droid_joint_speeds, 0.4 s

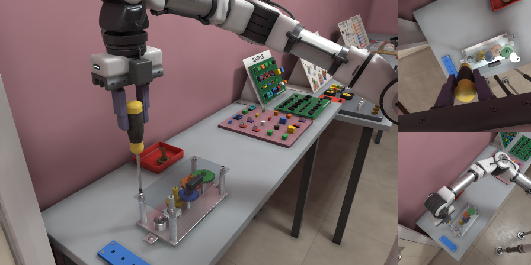R joints -21 109 -81 81 -74 102 -86, 490 498 1053, 2 -1 -100, 19 -98 1, 33. Torso joints 591. Base. Camera 12 692 1275, 73 -52 -44, -58 -82 1

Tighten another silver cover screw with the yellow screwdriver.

[-0.02, 0.15, -0.20, -0.08, 0.20, -0.08, 2.07, 0.79, 0.000, 0.000, 0.000, 0.000]
